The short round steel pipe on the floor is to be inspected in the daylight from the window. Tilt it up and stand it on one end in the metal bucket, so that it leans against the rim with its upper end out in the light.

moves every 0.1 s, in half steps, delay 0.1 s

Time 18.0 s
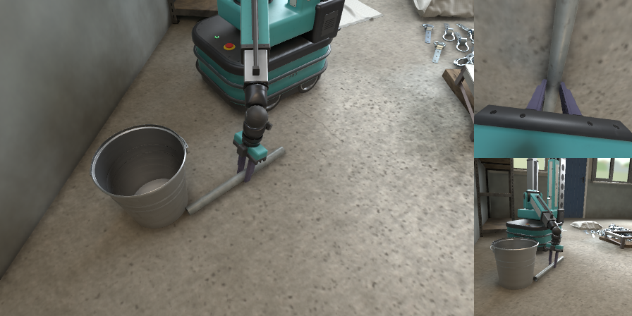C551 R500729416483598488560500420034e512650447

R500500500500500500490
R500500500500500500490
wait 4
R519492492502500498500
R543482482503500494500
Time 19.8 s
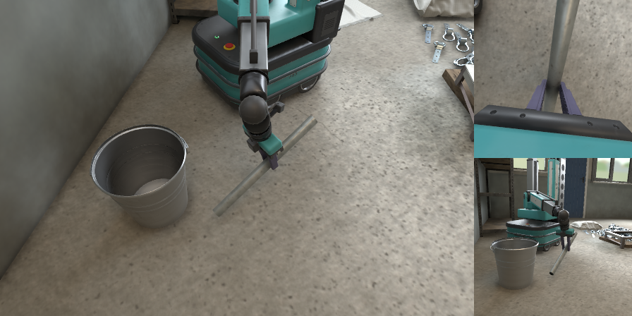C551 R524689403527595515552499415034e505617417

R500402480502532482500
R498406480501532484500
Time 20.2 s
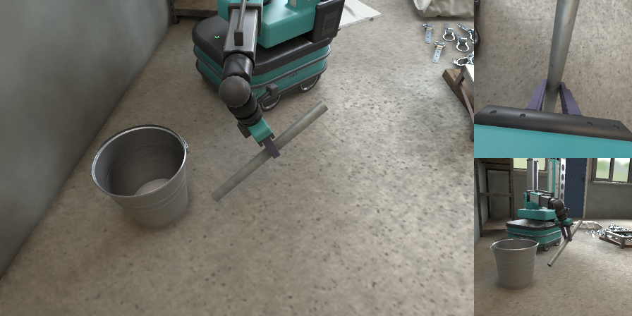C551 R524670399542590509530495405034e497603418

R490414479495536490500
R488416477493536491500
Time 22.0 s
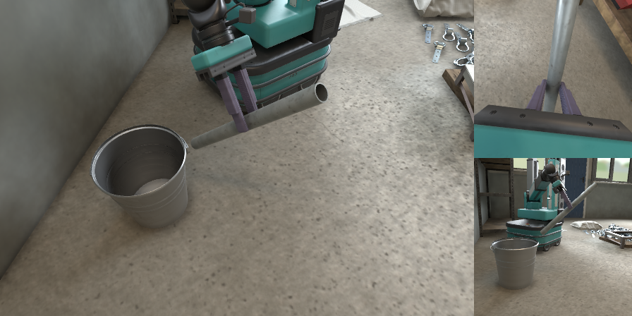C551 R505614364533583454433486427034e487561420

hold
hold
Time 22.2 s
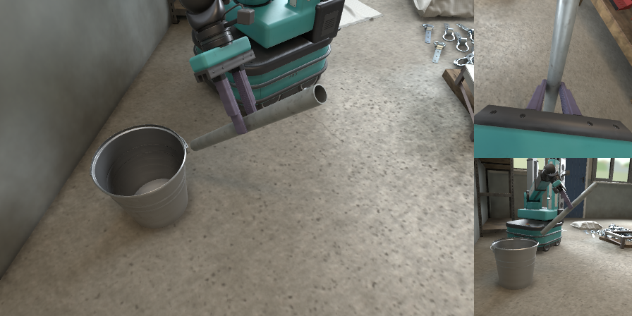C551 R505614364532582454433486427034e487561421

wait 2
R478496502
R454496502
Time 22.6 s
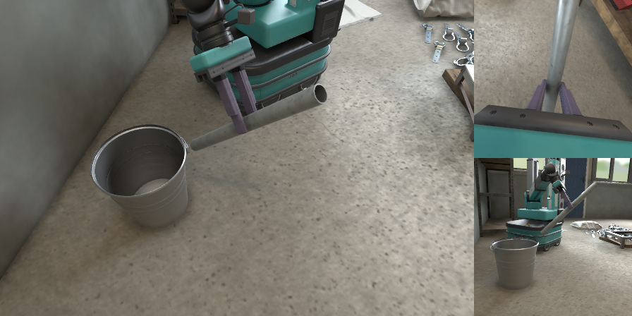C551 R505614364533582454433486427034e486561421

R428498500
R414500499
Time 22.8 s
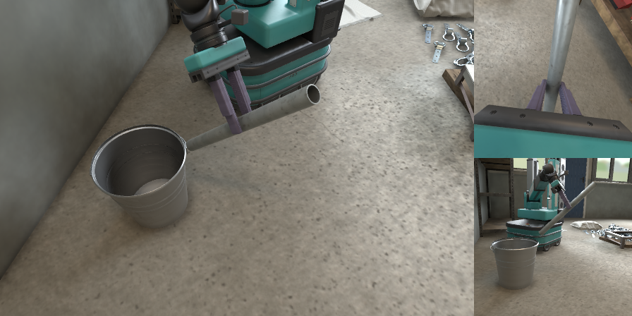C551 R499614364533582454433486427034e479562420

R402510500
R398518505500502502500
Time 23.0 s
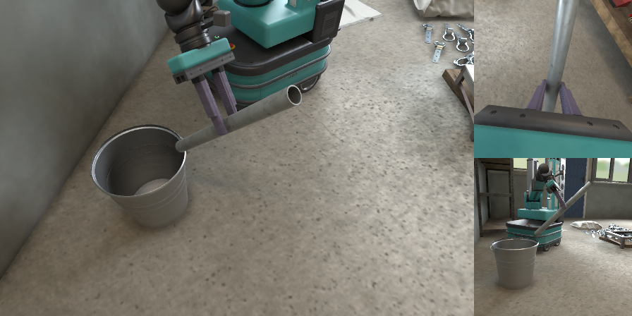C551 R489615364533582454433486427034e471563420

R398530507
R403538510500502500500
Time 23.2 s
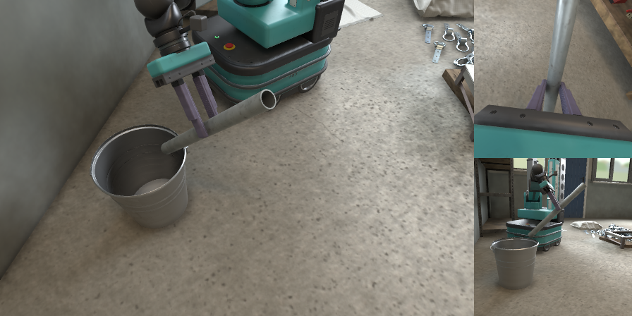C551 R478617364532582453433485427034e462566420

R409548516498500496500
R417554521495500492500
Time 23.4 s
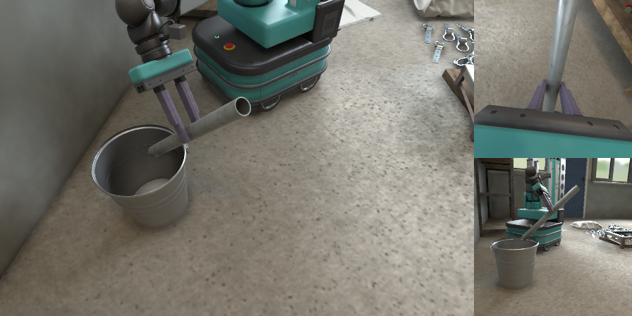C551 R469622365533582453433486428034e453571422

R426562524493502493500
R434570528493502493500
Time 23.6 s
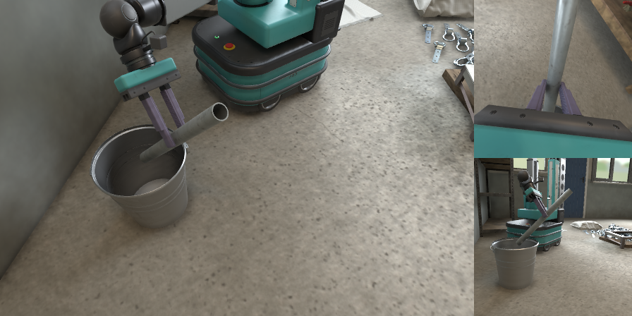C551 R460629368536579451432486428034e444578425

R442578529495500492500
R450582526497500492500
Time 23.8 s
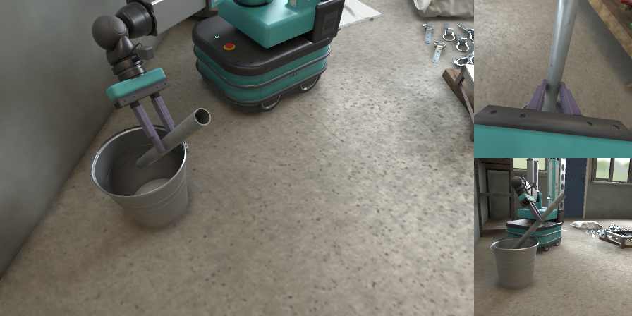C551 R454637370539576448432486428034e437587429

R456586524497500494500
R460590523
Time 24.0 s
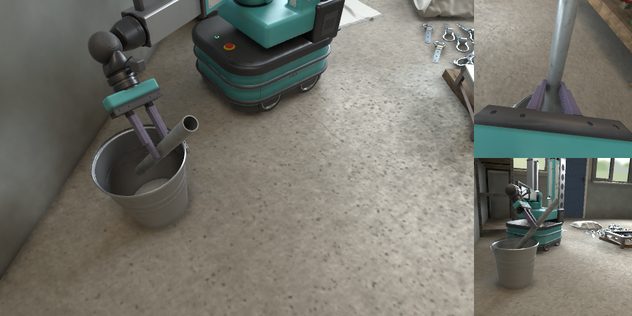C551 R449646373541574447431487428034e432597432

R466594523500502500500
R470592521500502500500
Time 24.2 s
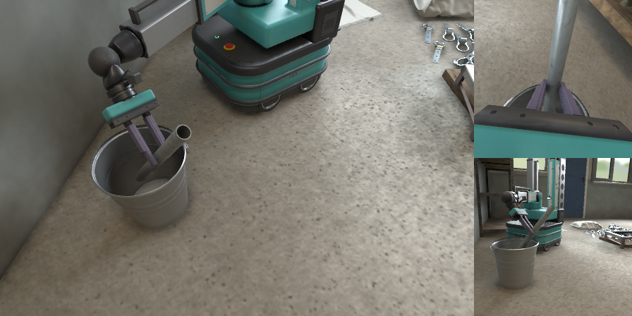C551 R445657375542574447431487428034e429606434

R475584518
R479570514
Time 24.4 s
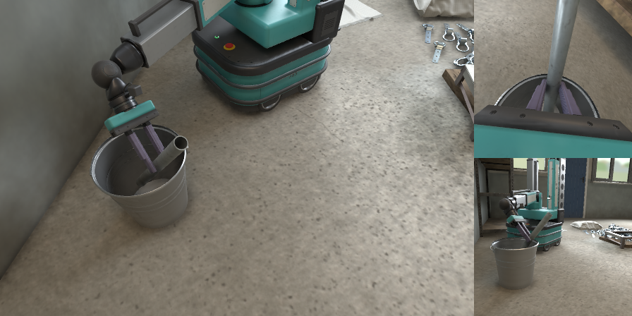C551 R442667377542573446431487429034e426615436

R487550511
R491534507
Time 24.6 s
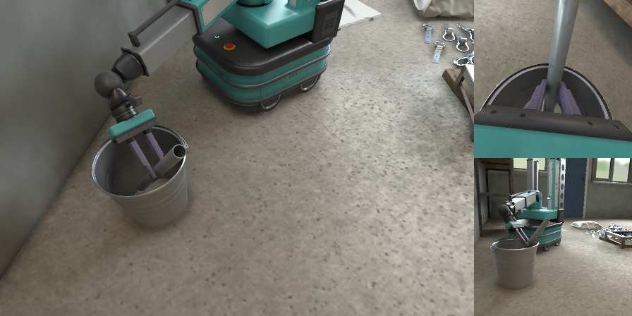C551 R440674378542574447431487429034e425620436

R494520504
R496512502
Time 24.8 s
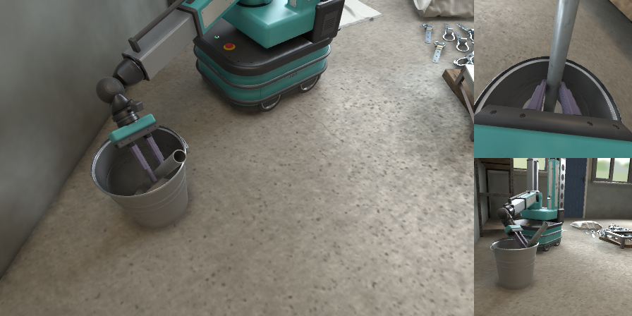C551 R439678379541574447431487429034e424622436

R498504502
hold
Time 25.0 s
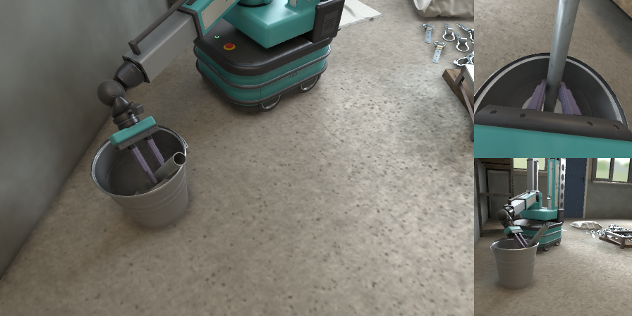C551 R439680379541574447431487429034e424623436

hold
R500494500
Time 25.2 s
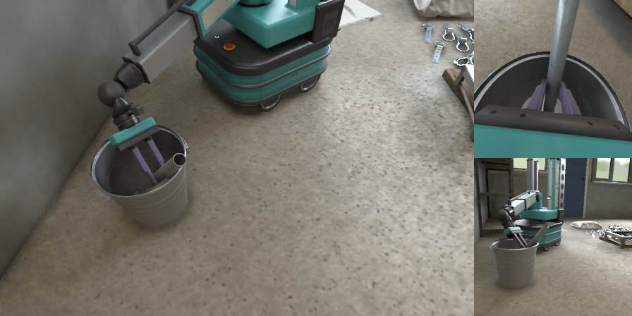C551 R439680379541574447431487429034e424623437

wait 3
R500492500
hold
hold
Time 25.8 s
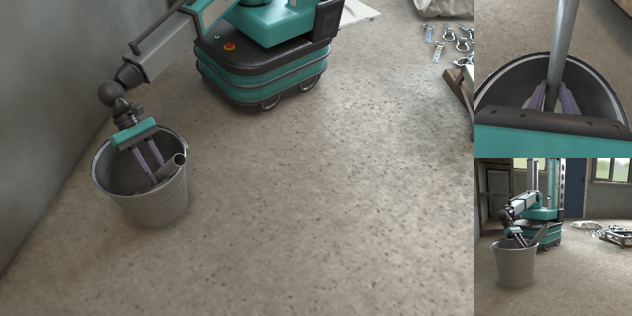C551 R439679379541574447431487429034e424623436

hold
R498496502
R498500502
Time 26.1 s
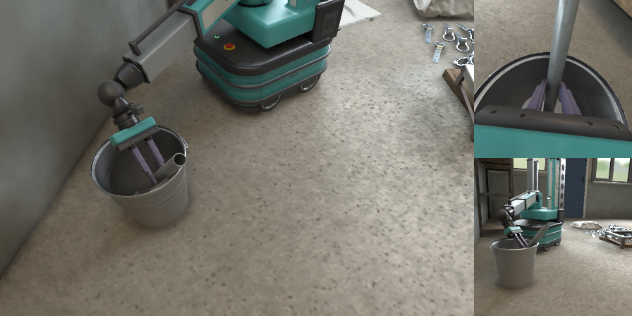C551 R439679379541574447431487429034e424623436

R500504502
R500494500
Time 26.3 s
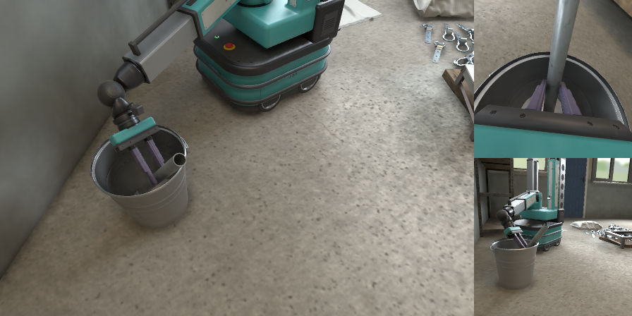C551 R439680379541574447431487429034e425624436

hold
R498492500
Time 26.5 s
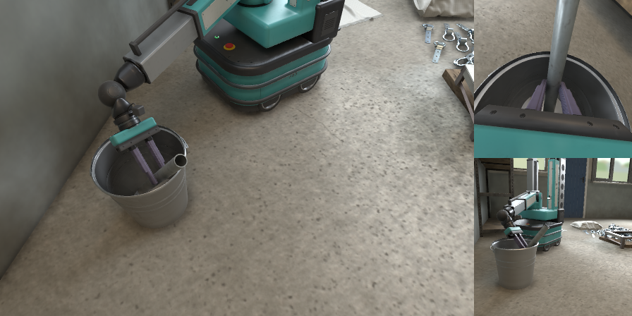C551 R439680379541574447431487429034e424623436

hold
hold
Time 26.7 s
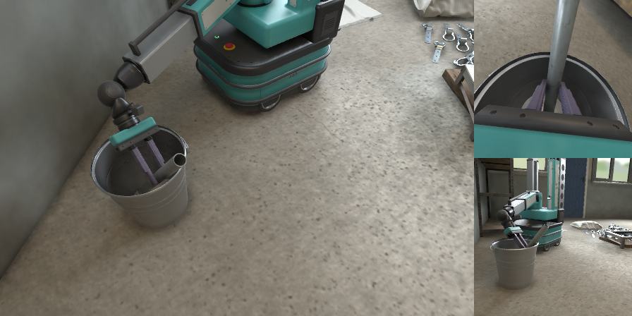C551 R439680379541574447431487429034e424623436

hold
R502498500
R502502500502500504500
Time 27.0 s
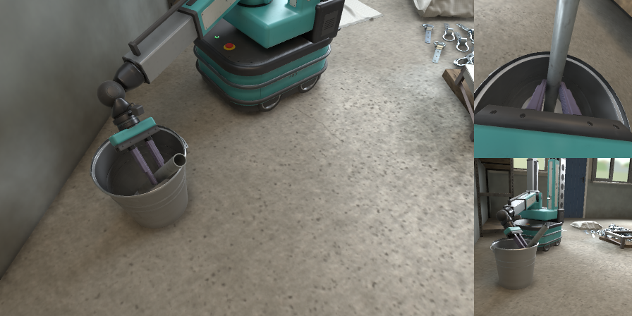C551 R439680379541574447431487429034e424624436

R504504500
R502506498502500504523
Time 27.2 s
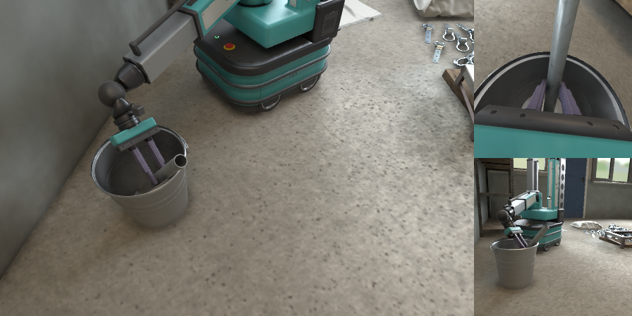C551 R439681379540575448431487429034e426623436

R502502498
hold
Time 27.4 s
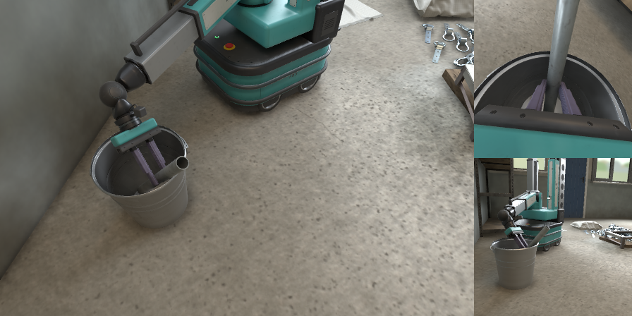C551 R439681379539576448431487429034e426623435

hold
hold
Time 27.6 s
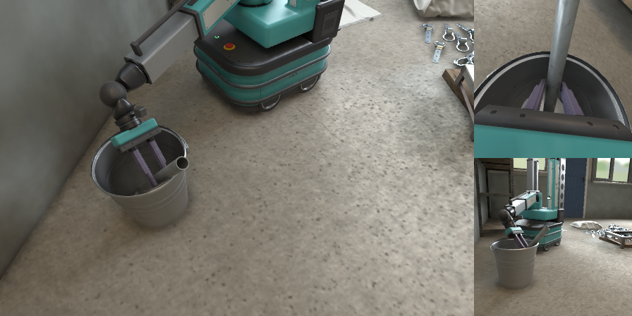C551 R440681378539576448431487429057e426623435

hold
R498498504
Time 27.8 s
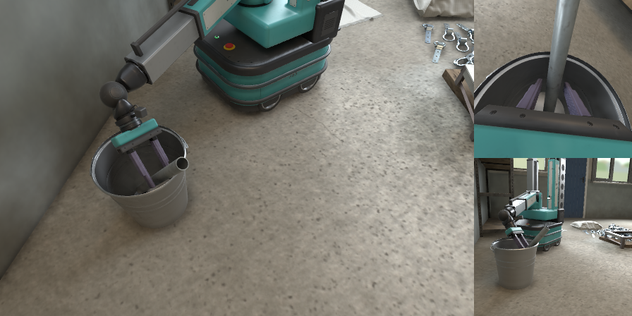C551 R440681378539576448431487429057e426623435

R487478517
R477454532500500500504
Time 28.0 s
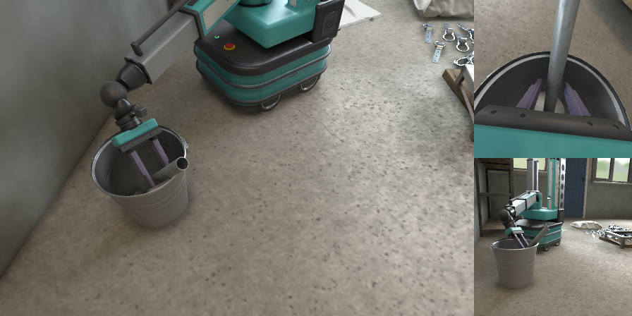C551 R439679380539576448431487429057e426622436

R468430547
R463418555500500500540
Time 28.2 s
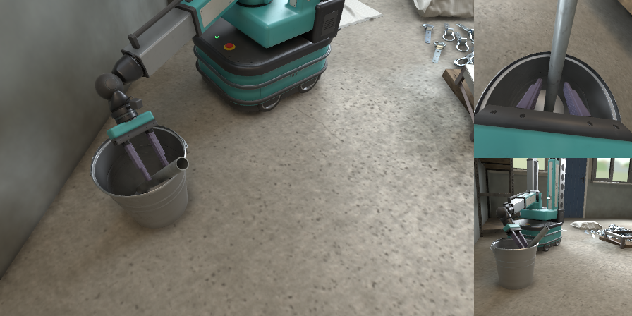C551 R436673384539576448431487429057e423616441

R461412562500500502540
R463412561500502504540
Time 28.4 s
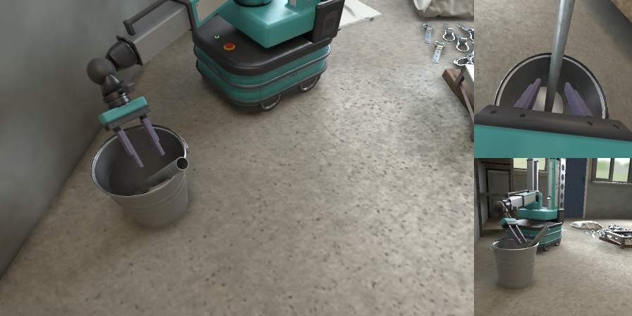C551 R431663391539576448431486429084e420608447

R465412561499504506540
R465412561499508510532
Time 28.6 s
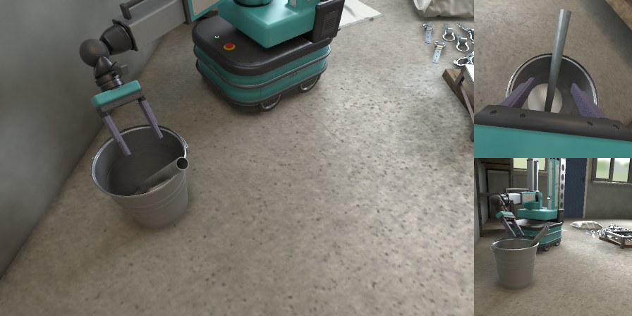C551 R428654397536577447430484430097e419600453

R467410563499512516500
R469410563500514518500
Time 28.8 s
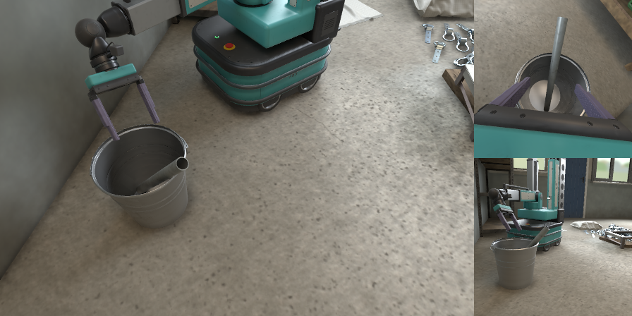C551 R424645404530578445429480433128e420591460

R475412562497512516500
R477416560497510514500
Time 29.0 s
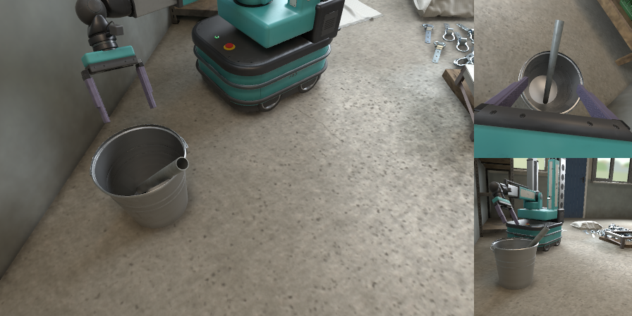C551 R421635410522580444427475437128e423582468

R484428552499506510500
R491446537501504506500
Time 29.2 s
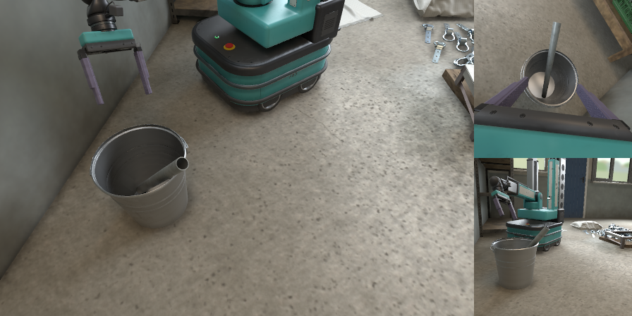C551 R420627416517580443426472439128e425575474

R496472520
hold
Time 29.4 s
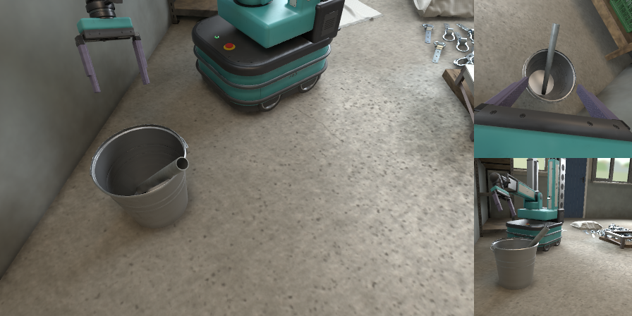C551 R419623419516580442426471439128e426572476

R500500500
hold
hold
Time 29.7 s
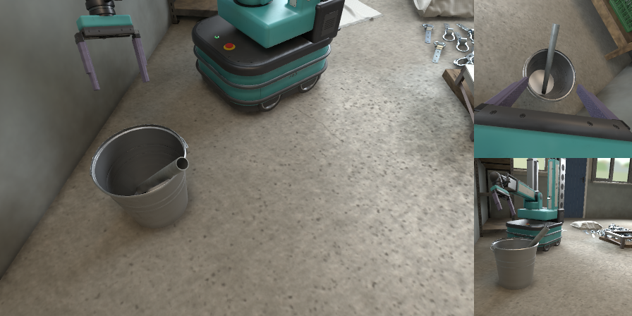C551 R419623419516580443426471439128e425572476

hold
hold
R500502500
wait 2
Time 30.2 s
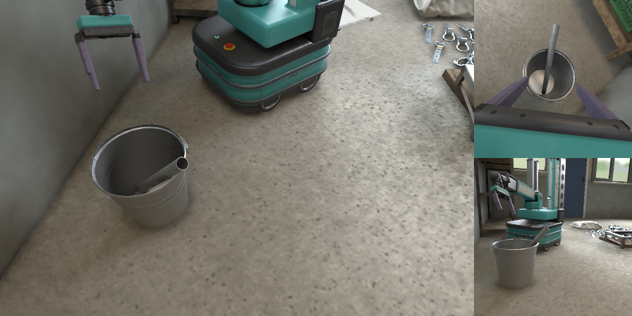C551 R419624419516580443426471439128e425572476

hold
hold
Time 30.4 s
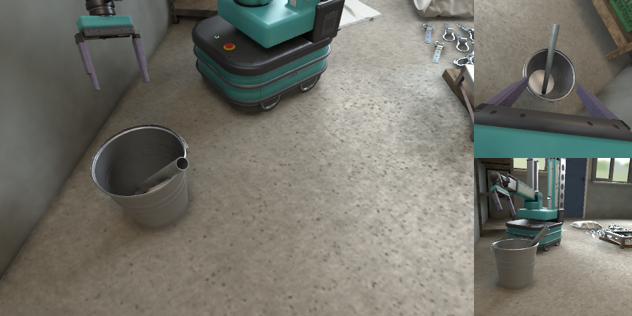C551 R419624419516580443426471439128e425572476

hold
hold
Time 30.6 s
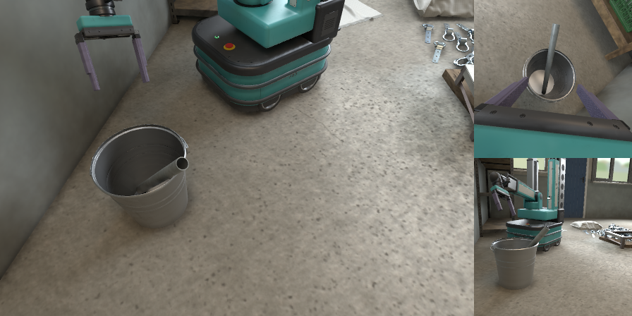C551 R419624419516580443426471439128e425572476

hold
hold
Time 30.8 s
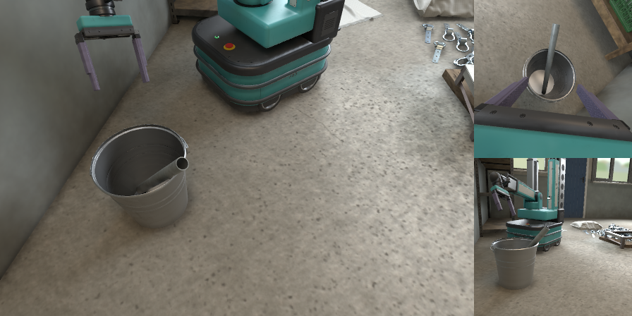C551 R419624419516580443426471439128e425572476

hold
hold
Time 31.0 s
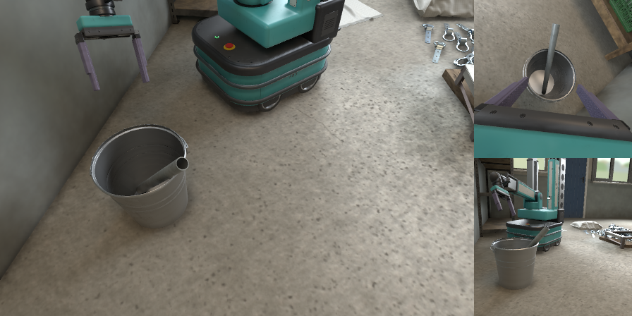C551 R419624419516580443426471439128e425572476

done
